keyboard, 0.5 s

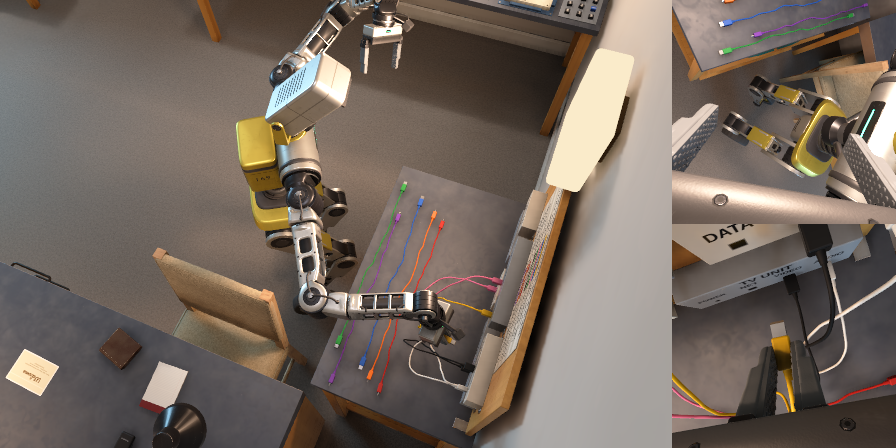R 179 1601 399, 31 94 -16, -48 0 -88, 14. L 25 1358 1158, -12 82 -56, -77 -43 -47, 110. Base. Camera 1823, -7 90 43, 100 8 0

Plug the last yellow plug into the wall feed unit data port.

R> d53 r3 s15 k1 q5 l2 x14
